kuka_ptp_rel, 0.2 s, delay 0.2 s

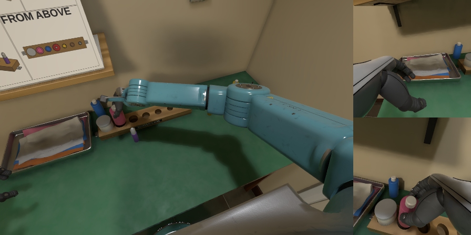R joints 67 11 -79 72 30 -49 91, 603 55 872, 5 51 -86, 99 -14 -2, 39, tips 15 19 124, 22 73 125, 4 74 125. L joints 54 94 -83 129 17 -29 115, 408 354 907, 21 -45 -87, -91 -42 0, 54, tips 15 -12 124, 21 -81 126, 4 -82 125. Torso joints 317. Base. Head -20 53. Camera 135 -26 1365, 57 -21 -80, -34 -94 0

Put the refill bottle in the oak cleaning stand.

R: PTP_REL {A1 0.01, A2 -0.14, A3 0.00, A4 -0.23, A5 0.01, A6 0.08, A7 -0.05}
R: GRIP(24.4)
R: SET_thumb({thumb_x 0.9, thumb_y 0.1, thumb_z -0.1})
L: GRIP(54.2)
